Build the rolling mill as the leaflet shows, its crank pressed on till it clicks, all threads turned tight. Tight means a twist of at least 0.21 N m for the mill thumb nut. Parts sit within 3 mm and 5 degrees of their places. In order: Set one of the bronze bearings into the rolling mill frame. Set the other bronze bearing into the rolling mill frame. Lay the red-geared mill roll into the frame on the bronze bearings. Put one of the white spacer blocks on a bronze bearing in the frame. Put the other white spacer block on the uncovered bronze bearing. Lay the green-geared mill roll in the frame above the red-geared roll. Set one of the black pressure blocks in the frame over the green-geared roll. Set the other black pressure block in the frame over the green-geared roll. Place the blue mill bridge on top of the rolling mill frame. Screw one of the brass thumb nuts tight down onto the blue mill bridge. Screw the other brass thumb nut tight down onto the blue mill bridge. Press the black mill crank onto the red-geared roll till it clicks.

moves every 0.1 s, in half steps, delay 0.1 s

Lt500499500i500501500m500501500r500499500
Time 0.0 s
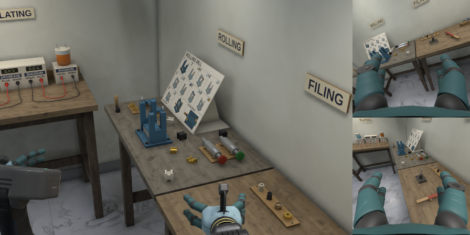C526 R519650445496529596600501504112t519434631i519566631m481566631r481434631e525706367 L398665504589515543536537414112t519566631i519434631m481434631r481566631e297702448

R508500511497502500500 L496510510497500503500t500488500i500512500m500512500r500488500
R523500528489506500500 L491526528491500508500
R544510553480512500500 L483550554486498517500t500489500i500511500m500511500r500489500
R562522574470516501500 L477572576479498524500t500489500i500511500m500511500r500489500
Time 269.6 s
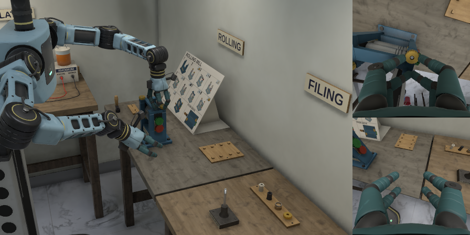C526 R475674558561564546560500420047t519469631i519532631m481531631r481469631e397612476 L479673639500600500551500414020t518519629i519483629m481495625r481505625e423613691

L496498510500548500500r500470476
L497498511500548500500
L497498511500548500500
L497498511500548500500
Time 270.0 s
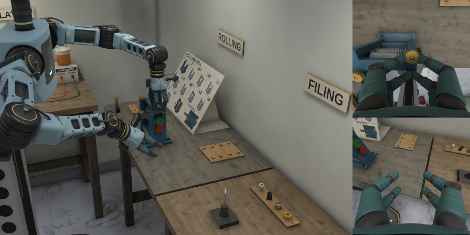C526 R475674558561564546560500420047t519469631i519532631m481531631r481469631e397612476 L478673640500600500528501404020t519519629i519483629m481495625r481505625e422613692

L497498511500548500500
L499498510500550500500
L499498510499550499500
L499498510499550499500
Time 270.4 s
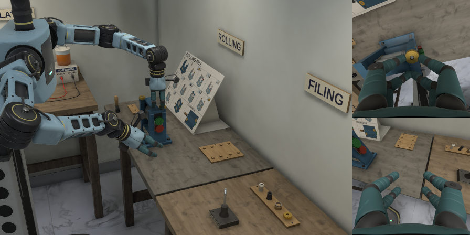C526 R475674558561564546560500420047t519469631i519532631m481531631r481469631e397612476 L478673641500600501502501400020t519519629i519483629m481495625r481505625e422612693

L499498510499548499500
L500498508500548500500
L501498510500548500500
L501498510500548500500
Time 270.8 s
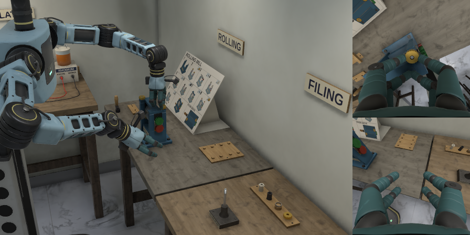C526 R475674558561564546560500420047t519469631i519532631m481531631r481469631e397612476 L478673643500600501477501403020t519519629i519483629m481495625r481505625e421612694

L501498510500548500500
L501498510500548500500
L503498508500548500500
L501498507500548500500
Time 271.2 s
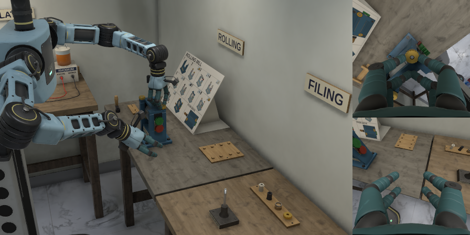C526 R475674558561564546560500420047t519469631i519532631m481531631r481469631e397612476 L479673644500600501453501412020t519519629i519483629m481495625r481505625e421611694

L501498507500548500500
L503498506500548500500
L503498506500548500500
L503498506500546500500
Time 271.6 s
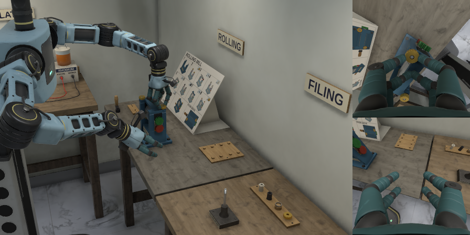C526 R475674558561564546560500420047t519469631i519532631m481531631r481469631e397612476 L479673645500600501432501426020t519519629i519483629m481495625r481505625e421611694

L501498504500534500500
hold
hold
hold
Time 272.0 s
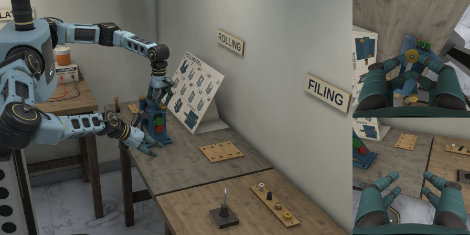C526 R475674558561564546560500420047t519469631i519532631m481531631r481469631e397612476 L480673646500600501422501437020t519519629i519483629m481495625r481505625e421610694

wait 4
L497498497
hold
hold
L500498497497516500500
L501498499497530500500
L504498499497542500500
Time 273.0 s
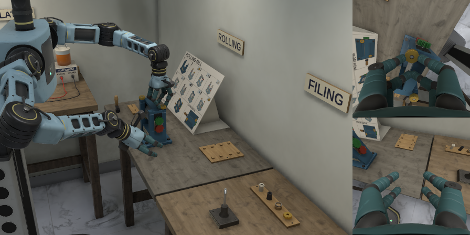C526 R475674558561564546560500420047t519469631i519532631m481531631r481469631e397612476 L480673646500600501421500439020t519519629i519483629m481495625r481505625e421610694

L504498499497548500500t500470484i500545465
L504498499497548500500
L504496499497550500500i500544466
L504496499500550500500
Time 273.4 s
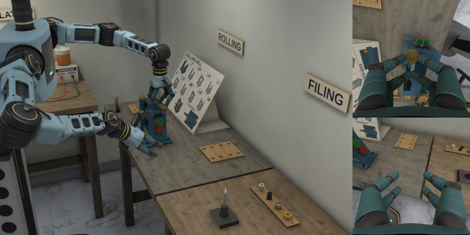C526 R475674558561564546560500420047t519469631i519532631m481531631r481469631e397612476 L481673646500600499409500460020t519519629i519483629m481495625r481505625e422610694

L503496500500550500500
L503498497500550500500
L503498497499550499500
L503498497499550499500
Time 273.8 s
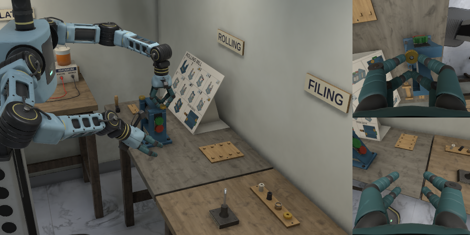C526 R475674558561564546560500420047t519469631i519532631m481531631r481469631e397612476 L482673646500600500401500484020t519519629i519483629m481495625r481505625e422610693

L503496497499550499500
L503496497500550500500t499470485i501545465
L503496497500550500500
L503496497500550500500
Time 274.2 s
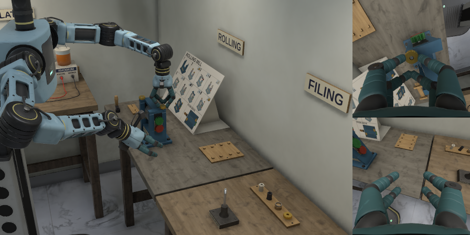C526 R475674558561564546560500420047t519469631i519532631m481531631r481469631e397612476 L484673646500600499400500509020t519519629i519483629m481495625r481505625e423610693

L503498497500550500500
L501498496500550500500
L501498496500550500500
L501496496500550500500e509488489
